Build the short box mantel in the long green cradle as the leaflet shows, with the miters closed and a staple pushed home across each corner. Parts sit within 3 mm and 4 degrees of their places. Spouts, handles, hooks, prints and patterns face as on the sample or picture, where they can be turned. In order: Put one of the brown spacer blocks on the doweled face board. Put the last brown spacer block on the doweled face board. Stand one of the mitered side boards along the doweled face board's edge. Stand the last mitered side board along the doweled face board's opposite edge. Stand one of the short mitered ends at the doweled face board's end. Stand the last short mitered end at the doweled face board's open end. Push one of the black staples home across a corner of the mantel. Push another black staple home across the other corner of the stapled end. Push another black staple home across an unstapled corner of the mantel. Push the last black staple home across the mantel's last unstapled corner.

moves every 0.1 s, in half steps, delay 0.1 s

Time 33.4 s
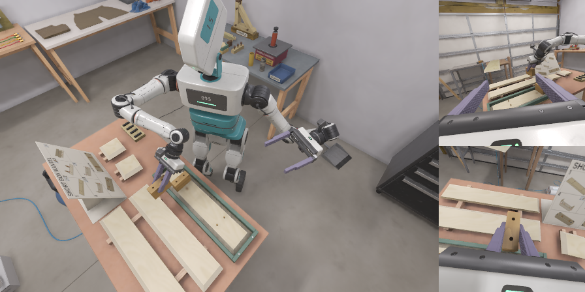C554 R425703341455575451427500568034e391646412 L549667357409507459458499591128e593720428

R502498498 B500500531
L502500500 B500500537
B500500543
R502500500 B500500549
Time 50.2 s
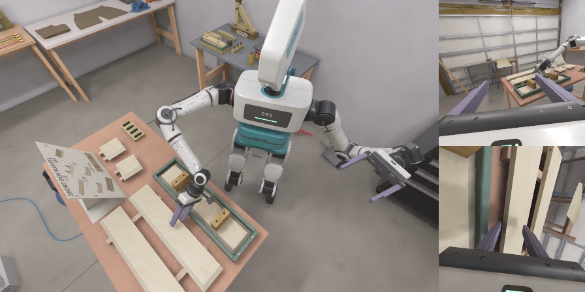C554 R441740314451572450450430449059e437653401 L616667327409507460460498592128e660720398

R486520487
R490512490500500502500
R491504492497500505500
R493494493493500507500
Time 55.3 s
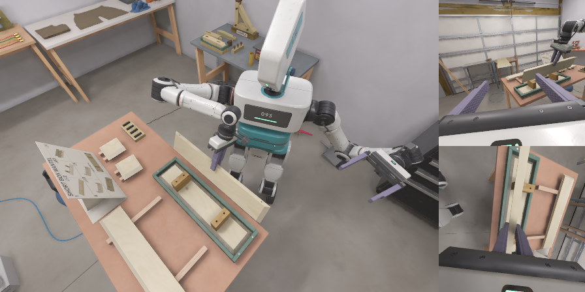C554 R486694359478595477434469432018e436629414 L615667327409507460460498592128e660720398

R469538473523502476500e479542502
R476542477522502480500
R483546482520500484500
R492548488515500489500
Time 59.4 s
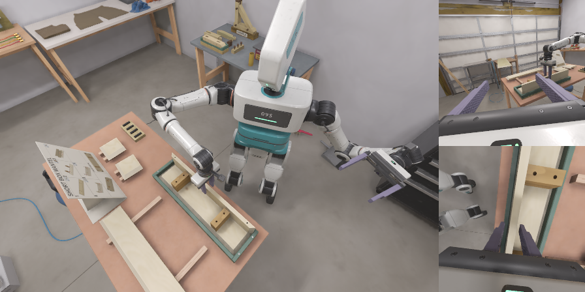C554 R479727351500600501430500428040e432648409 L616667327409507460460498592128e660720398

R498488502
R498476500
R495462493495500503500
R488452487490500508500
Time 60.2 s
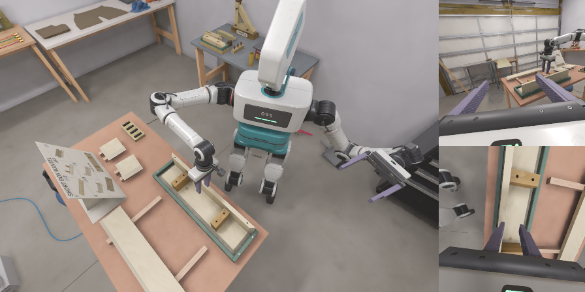C554 R472714345487598487431482430040e432642410 L616667327409507460460498592128e660720398

R438504436474500527500e502494498
R434510433472498525500
R433514431474498525500
R431520430477500524500
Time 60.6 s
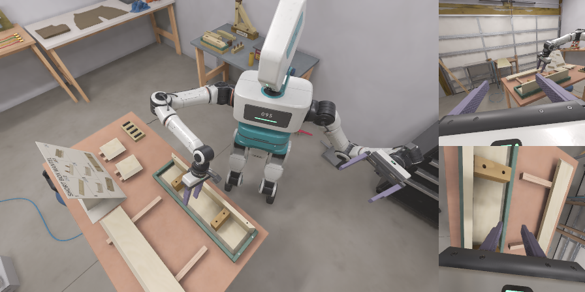C554 R458715330468589468438455435051e433642410 L616667327409507460460498592128e660720398

R429526428480500518500
R429530428483500515500
R429534428487500512500
R431538430490500510500e514524474
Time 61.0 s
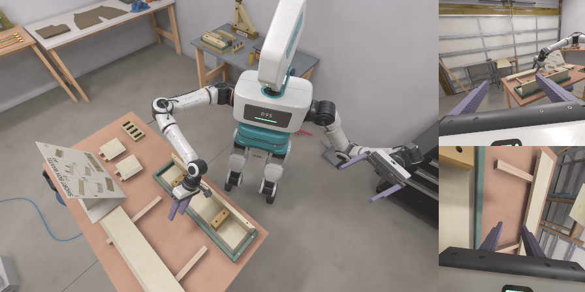C554 R442721315457579457445439443051e434647406 L615667327409507460460499592128e660720398

R433542431488500510500
R433540431485500511500
R436540436485498515500
R443536441482498517500
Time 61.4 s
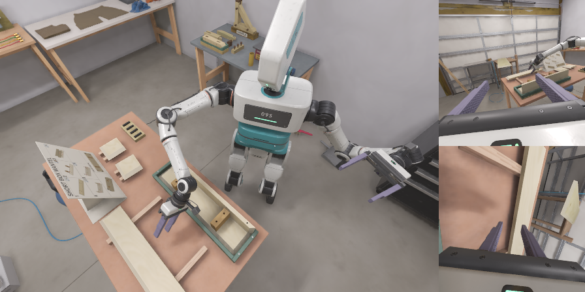C554 R427730299450571451451430449051e437654400 L615667327409507460460499592128e660720398

R456530456485500513500
R471520472488500508500
R489510485493500505500
R496504497
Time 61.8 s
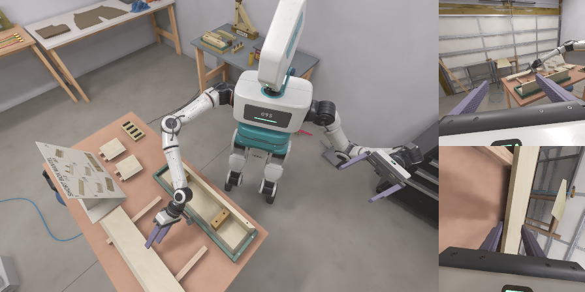C554 R419735291444561444458421456051e441662395 L615667327409507460460498592128e660720398

hold
hold
R496504497
R493510493
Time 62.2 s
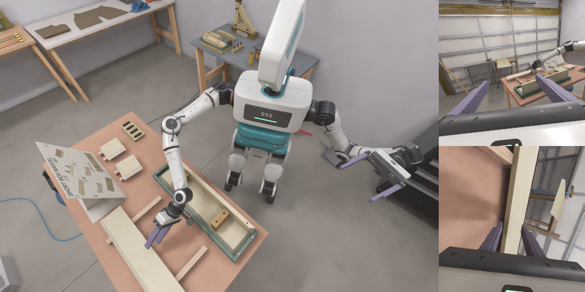C554 R418735291444561444458421456051e441662395 L616667327409507460460498592128e660720398

R489518485
R484524480
R480526478
R480524478
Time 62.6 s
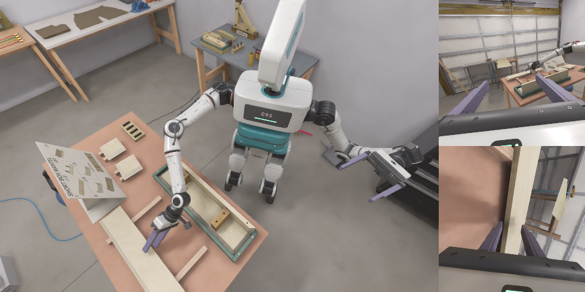C554 R415739287444561444458421456051e443666393 L616667327409507460460498592128e660720398

R481520482
R484516487498498500500
R490506490
R493496493498500502500
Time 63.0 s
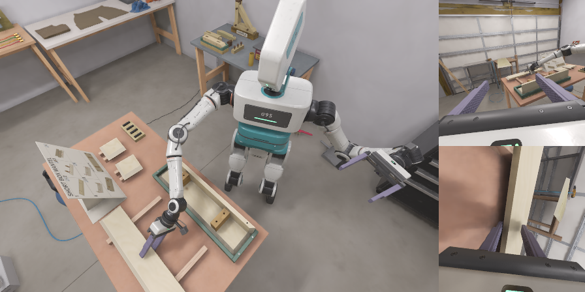C554 R411744283445561443458421456051e448671390 L615667327409507460460498592128e660720398

R497482495493500507500
R496470497490500510500
R495458497487500514500
R496458497485500513500
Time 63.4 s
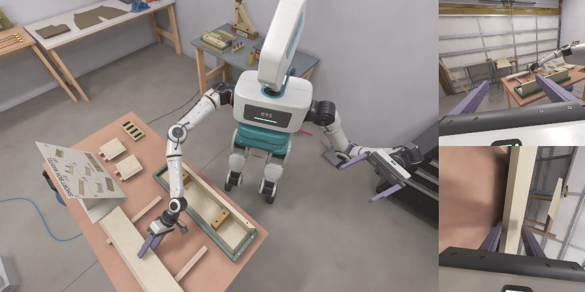C554 R411739282442555440462416461051e447670391 L615667327409507460460498592128e660720398

R498468498487500512500
R498478498492500509500
R500488498
hold
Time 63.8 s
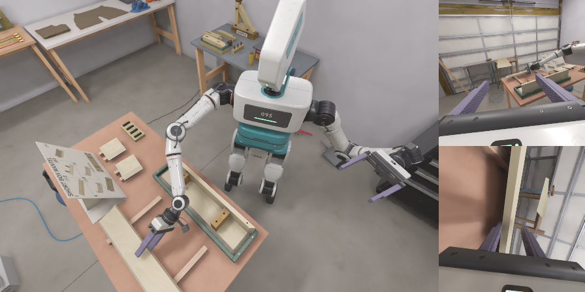C554 R410733282438545436469411467051e445669392 L615667327409507460460498592128e660720398

hold
R500498500500500500460
R500498500500500500460e503494495
R500498500500500500460
R500498500500500500463
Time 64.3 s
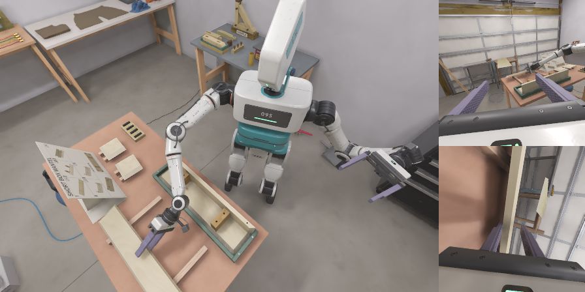C554 R410733282438545436469411468037e445668392 L615667327409507460460499592128e660720398

hold
hold
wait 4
R502492502
R503480505502500498500
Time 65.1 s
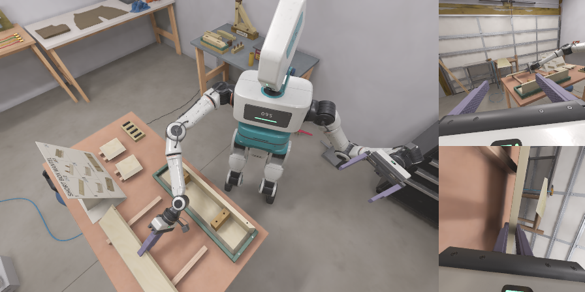C554 R410733282438545436469411468018e445667392 L615667327409507460460498592128e660720398

R510456510505500495500
R519436518508500491500
R532426533513502486500
R539428547518504481500
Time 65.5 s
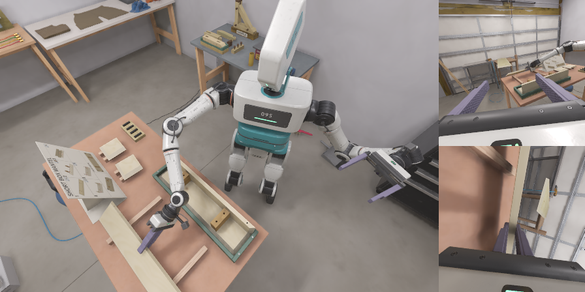C554 R413723285441553439463415462018e441657396 L615667326409507460460498592128e660720398

R541440558519506479500
R536456565519512479500
R531468570517518479500
R526470573516524481500e494466517
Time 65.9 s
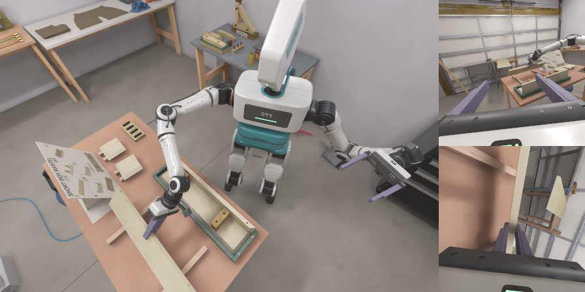C554 R421713297446569451450427454018e438649400 L615667327409507460460498592128e660720398

R524464572514526482500e497466516
R526456571512528482500e499466516
R529450569510530482500
R533446566510530482500
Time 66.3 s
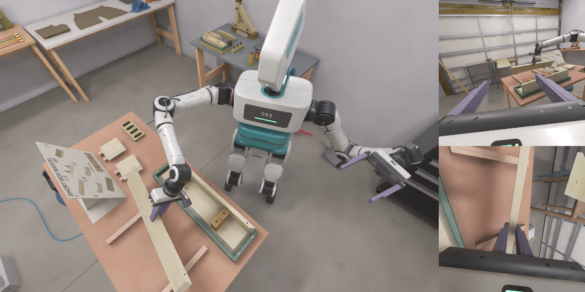C554 R427706312450581469431442458018e437642404 L615667326409507460460498592128e660720398

R538448561508528479500
R543452558508528479500
R546460554506530479500
R551470549504530478500
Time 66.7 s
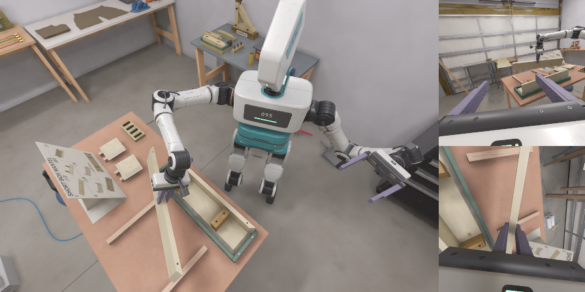C554 R435696326459590486415457471018e437636406 L615667327409507460460499592128e660720398

R552482544504528478500
R555490538504528478500
R559496531503528478500
R560498525501528478500
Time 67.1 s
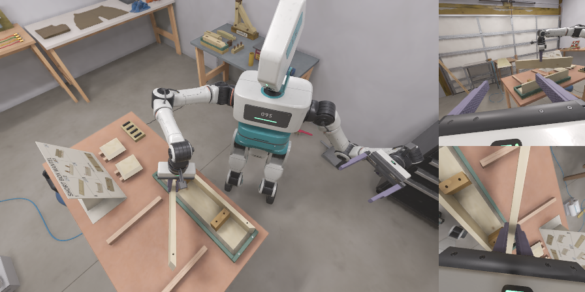C554 R448692337475597498403475493018e437635408 L615667327409507460460498592128e660720398

R559498520500528480500
R556498516498528479500e497498504
R553498509498530481500e497498504
R546496505497532483500e498502502
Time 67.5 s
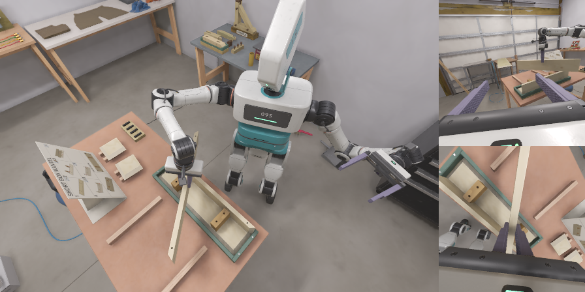C554 R461692341491600501402491516018e436635408 L615667326409507460460498592128e660720398

R534498503499532487500e499500504
R522498504498532491500
R513496505498534498500
R507496504500536500500
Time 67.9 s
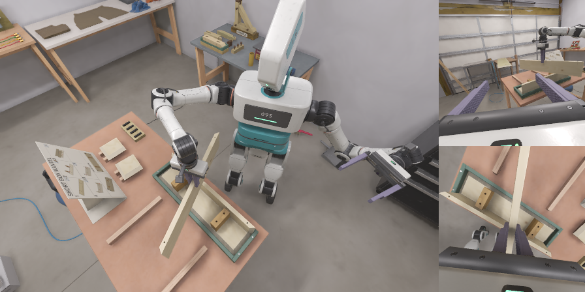C554 R467692341500600500407500538018e436635409 L615667326409507460460498592128e660721398

R504498503500534500500
R502498500500534500500
R500498502500534500500
R500498500500534500500
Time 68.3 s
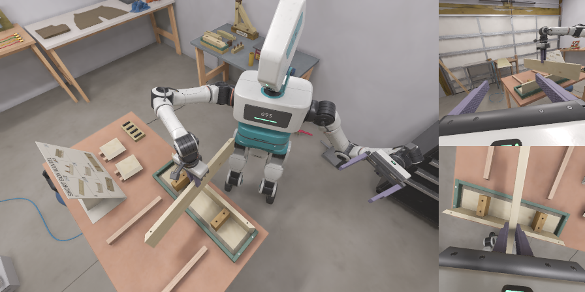C554 R468692342500600500424500565018e436634409 L615667327409507460460499592128e660720398

R498498500500534500500
R496496497500536500500
R497496495500536500500
R497496495500534500500
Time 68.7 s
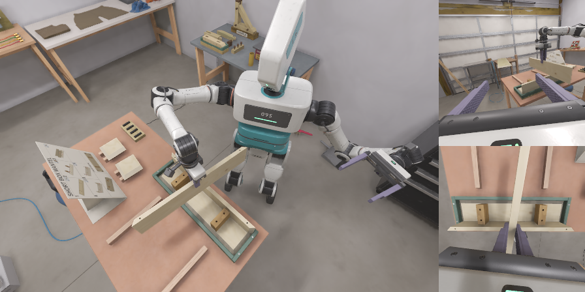C554 R468692342500600500442500581018e436634409 L615667327409507460460498592128e660720398

R495496495498534500500
R493498494498536500500e502490502
R493498494500536500500
R493498493500534500500
